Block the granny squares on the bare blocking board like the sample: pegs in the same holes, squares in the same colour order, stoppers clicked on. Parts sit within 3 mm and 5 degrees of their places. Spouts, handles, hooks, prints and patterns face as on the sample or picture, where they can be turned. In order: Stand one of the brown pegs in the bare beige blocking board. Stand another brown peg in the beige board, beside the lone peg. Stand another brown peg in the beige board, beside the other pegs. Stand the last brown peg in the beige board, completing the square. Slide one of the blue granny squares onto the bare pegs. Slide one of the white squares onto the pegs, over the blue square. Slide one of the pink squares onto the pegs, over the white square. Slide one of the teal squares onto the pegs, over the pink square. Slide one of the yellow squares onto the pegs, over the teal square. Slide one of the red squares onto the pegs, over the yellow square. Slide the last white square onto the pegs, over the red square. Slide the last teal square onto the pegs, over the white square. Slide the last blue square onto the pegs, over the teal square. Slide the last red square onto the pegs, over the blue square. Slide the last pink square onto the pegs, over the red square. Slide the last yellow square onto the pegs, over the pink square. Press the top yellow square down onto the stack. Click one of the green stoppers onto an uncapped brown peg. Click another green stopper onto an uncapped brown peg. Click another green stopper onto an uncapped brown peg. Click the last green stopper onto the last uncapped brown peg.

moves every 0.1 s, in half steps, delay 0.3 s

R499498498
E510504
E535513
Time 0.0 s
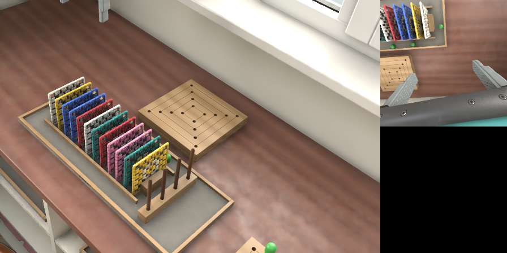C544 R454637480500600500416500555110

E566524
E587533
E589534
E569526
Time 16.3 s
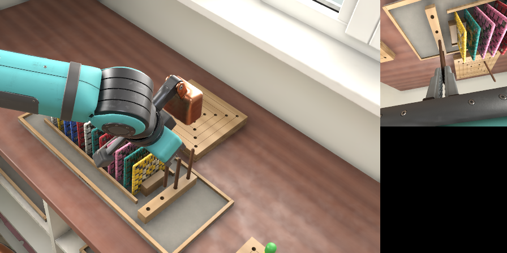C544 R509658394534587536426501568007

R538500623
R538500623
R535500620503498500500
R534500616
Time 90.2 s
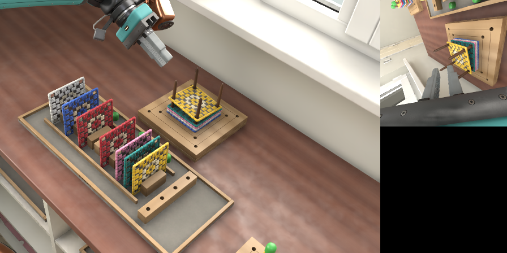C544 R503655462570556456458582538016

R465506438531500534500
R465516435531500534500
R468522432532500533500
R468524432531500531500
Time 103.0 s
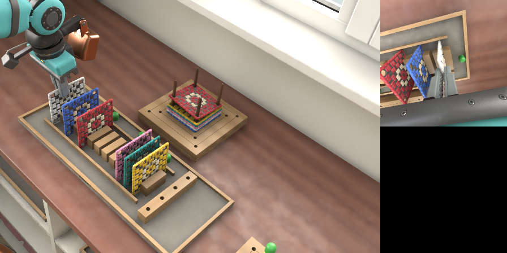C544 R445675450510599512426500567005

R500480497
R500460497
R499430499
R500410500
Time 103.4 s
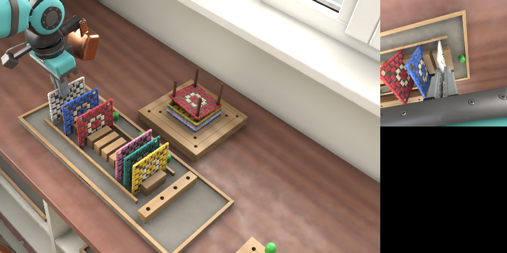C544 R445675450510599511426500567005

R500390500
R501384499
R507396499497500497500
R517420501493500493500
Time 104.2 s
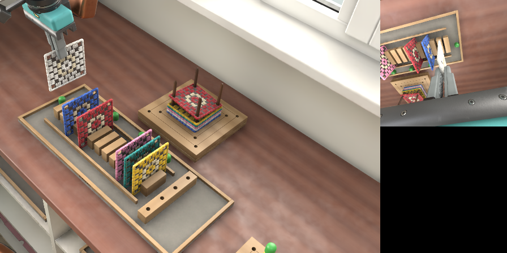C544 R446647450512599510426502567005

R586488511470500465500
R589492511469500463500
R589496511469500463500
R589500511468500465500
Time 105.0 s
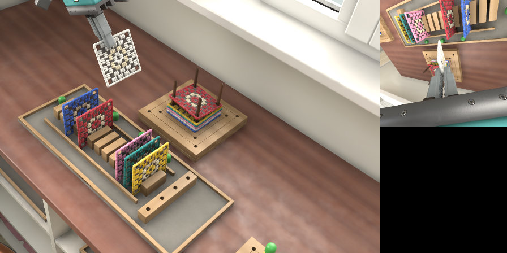C544 R474642454546586479436549559005

R581510513469500463500
R577518511471500465500
R570526509469500466500
R565534508468500465500
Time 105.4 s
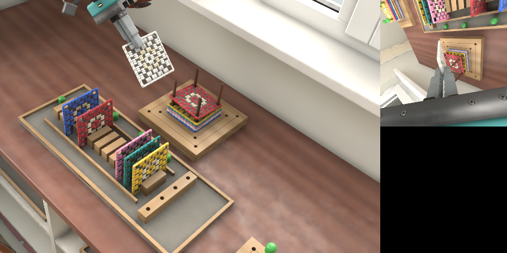C544 R490642456563569463448572547005

R560544510467500465500
R555548510468498465500
R552550509470498468500
R548546508472500469500
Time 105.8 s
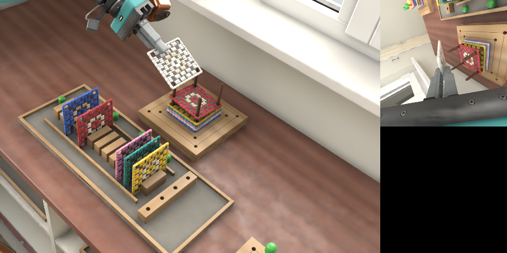C544 R503647458575546452466588531005

R538536506477500475500
R527526506483500481500
R513512502
hold
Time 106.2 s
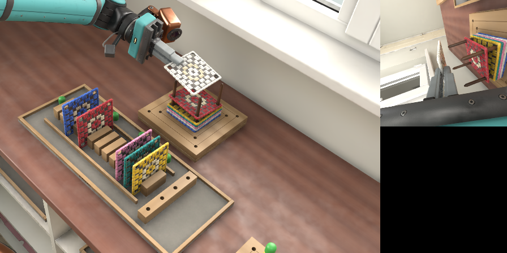C544 R513656460582520446485598514005

hold
hold
R499510501
R499520501
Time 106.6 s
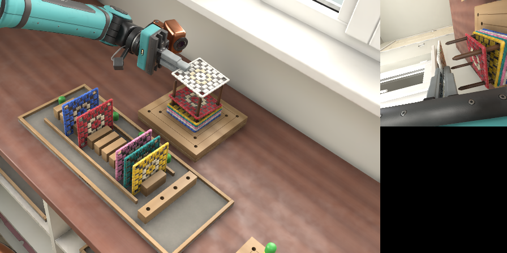C544 R517659461583509445493600506005

R497528500
R499530499
R496538498
R497548500501500501500
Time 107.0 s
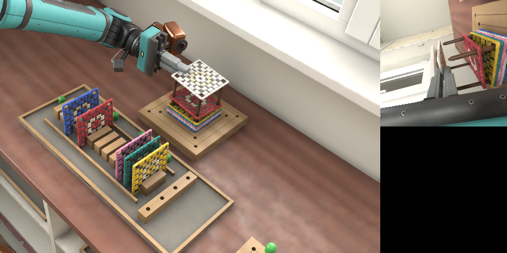C544 R517662462583509445493600506005

R497556500
R497560500505500503500
R496554501
R496540498503502503511
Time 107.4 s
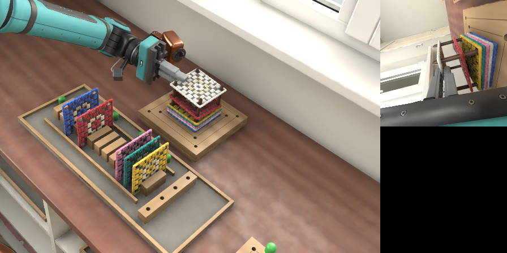C544 R516669462583509445493600506005

R497524500
hold
hold
hold
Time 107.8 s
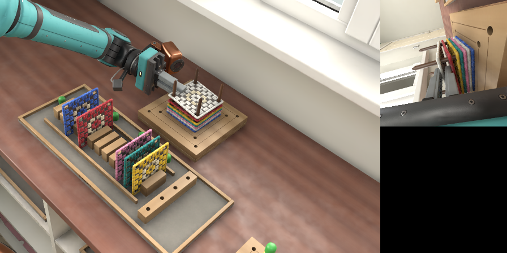C544 R516677462583510445493600506014

hold
R497500500
R496492501
R487490509
R476486521
R466478528
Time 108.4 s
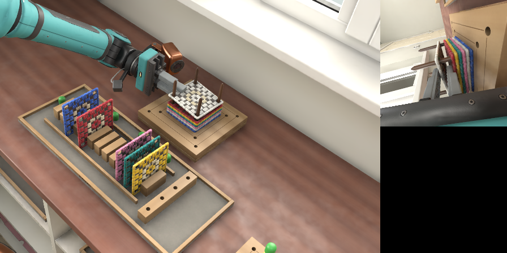C544 R516677462583509444493600506015

R465468527503500500500
R473462521507500505500
R484458512512500511500
R491448505518500519500
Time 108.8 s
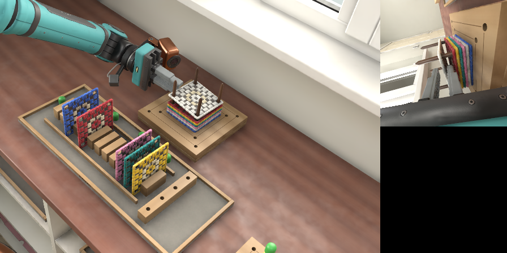C544 R513675465583511445492599507016

R493442501524498524500
R492438491528498529500
R488440478530500532500
R484446463531500534500
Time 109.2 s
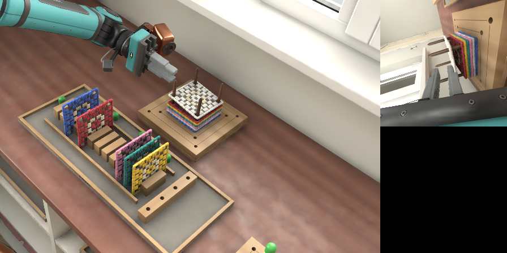C544 R509668468582519445486598513016

R478456450531500534500
R474464440531498534500
R473468433531500534500
R474474428531500534500
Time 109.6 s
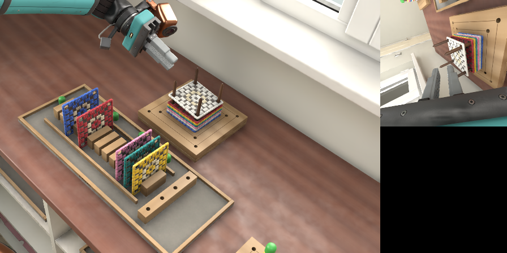C544 R508658465576543451468590530016

R476484424531500534500
R479496421531500534500
R479506418531500534500
R482516416530500532500
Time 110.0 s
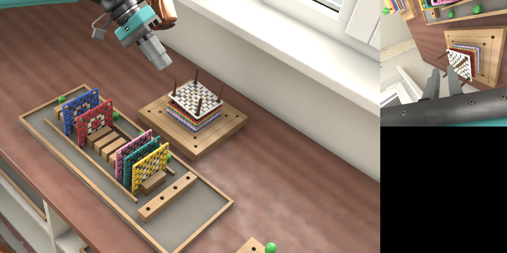C544 R503653454564566462451574546016

R484522414530500532500
R484524414531500534500
R484524414531500534500
R484524414531500534500
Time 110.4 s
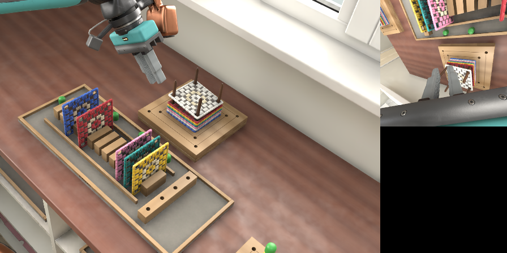C544 R500654439548584477437552558016

R483526413530500532500
R477534410527500530500
R474540412523500525500
R474536427517500519500
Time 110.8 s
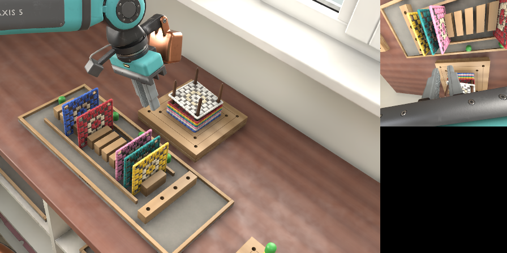C544 R497658424530595494429526565016

R480528445512500513500
R486516470
R494506487
hold
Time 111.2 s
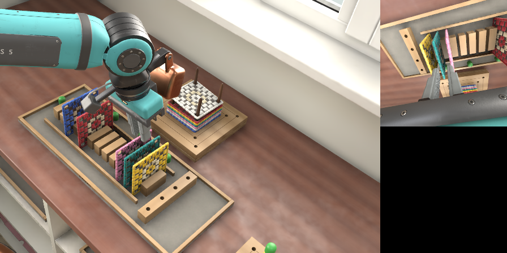C544 R493665409514599509426504567016

R499498499
hold
R499500499
R501514501
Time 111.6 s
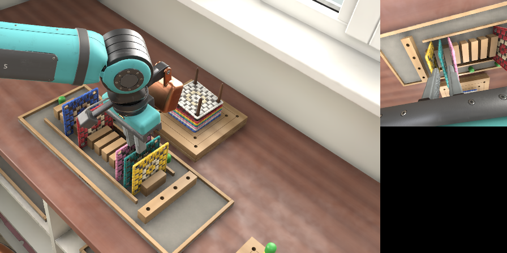C544 R492668405511599512426500567016

R503528503
R504538504
R503536503
R503524503
hold
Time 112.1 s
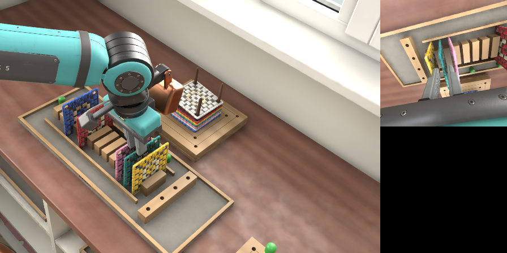C544 R492670405511599512426500567016

hold
hold
R496498498500500500484
hold
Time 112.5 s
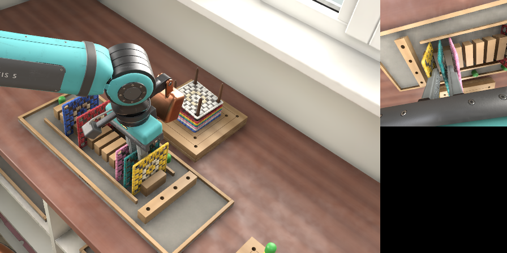C544 R493675406510599511426500567016

hold
hold
hold
hold
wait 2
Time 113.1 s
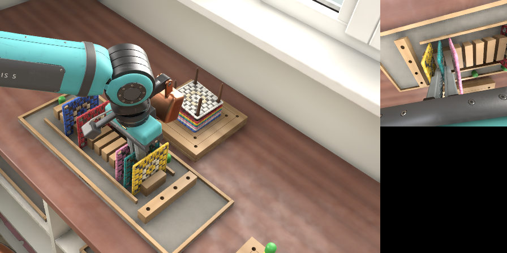C544 R493675406510599511426500567006

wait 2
R499480499
R500460500
R500436500
R501424504499500499500
R505420517495500494500
R513424535489500488500
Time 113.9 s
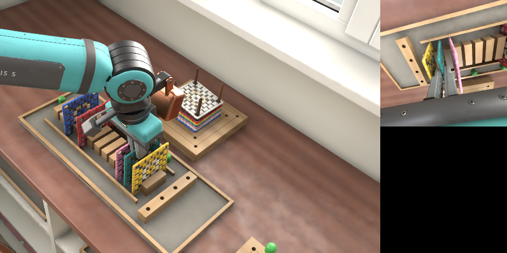C544 R493673406510599511426500567005

R521426556482500481500
R525428569478500476500
R528440572476500471500
R527456568473500468500
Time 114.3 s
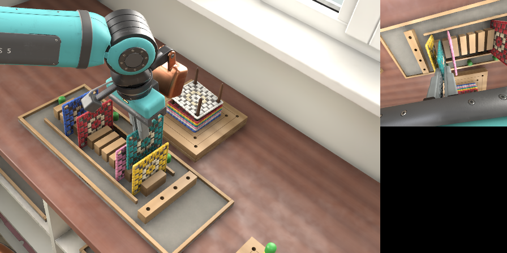C544 R494659409514599508426504567005

R527478559472500466500
R525492553469500466500
R523500549469500466500
R522500548470500465500
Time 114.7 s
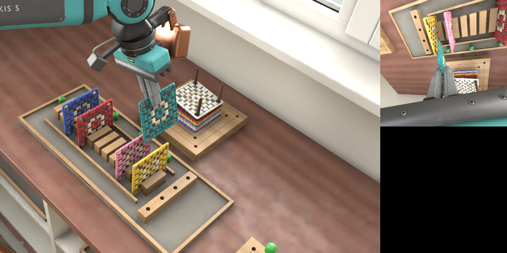C544 R499649421529595494429526565005

R522502548472500466500
R522500548470498468500
R521500549470498468500
R521500549469500466500
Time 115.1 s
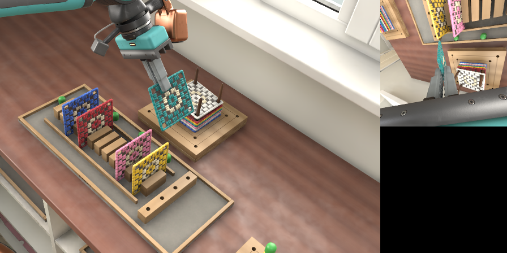C544 R504648430548584476437552558005

R520502549469500466500
R520504549469500466500
R520510549470500467500
R519518550472500466500
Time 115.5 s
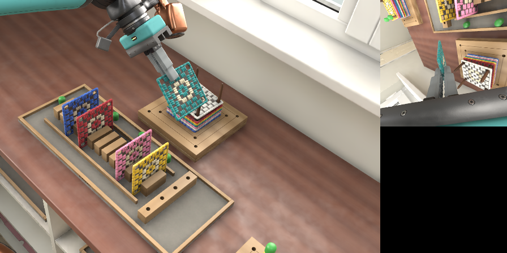C544 R508649439564567462450573546005

R517526552469498466500
R518532552469500466500
R518532549470500468500
R516534548473500470500
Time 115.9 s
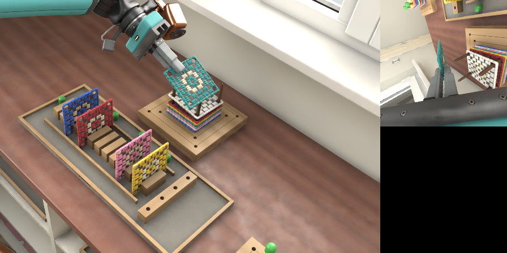C544 R512651448575545452467589531005

R510526537477500475500
R506520527484500482500
R502508514491500490500
hold
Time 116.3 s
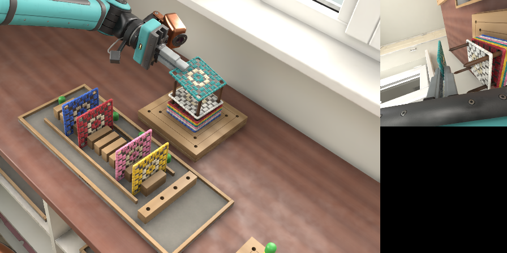C544 R516657458582519446485598513005

R500498500
hold
hold
R499508498
